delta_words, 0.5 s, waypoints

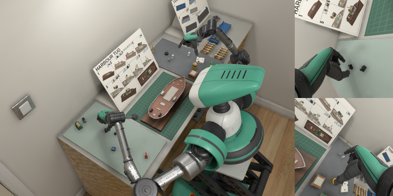R 242 979 1176, -1 100 0, -83 -1 55, 72, tips 15 -12 123, 15 105 124, 6 44 74, -9 40 66, -21 39 60. L -211 1098 717, -29 95 -10, 31 -1 -95, 19, tips 15 -23 124, 15 -71 126, 6 -44 74, -10 -41 65, -22 -39 59. Base. Camera 1155, 0 77 64, 100 0 0

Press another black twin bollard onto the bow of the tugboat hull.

R right 0 close 1t500500500i500500501m500500501r500500500l500500500 L left 12 near 5 tipaway 6 tipright 17 close 1t500500500i500501500m500500500r500500500l500500500
